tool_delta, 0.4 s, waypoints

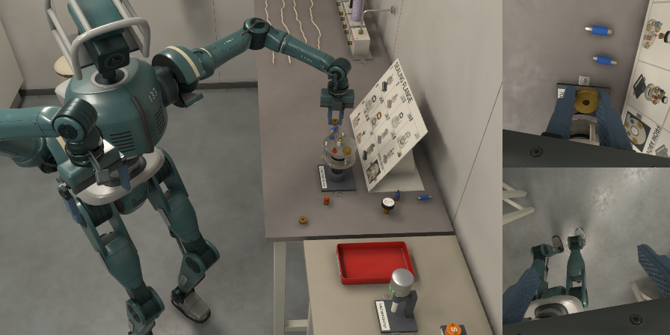R -330 794 749, 0 100 0, -69 0 -73, 110. L 257 1173 1462, 1 100 0, 99 -1 -11, 24. Base. Camera 1337, -2 69 73, 100 3 0

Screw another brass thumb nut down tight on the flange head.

L445521439501500438477 B500500500
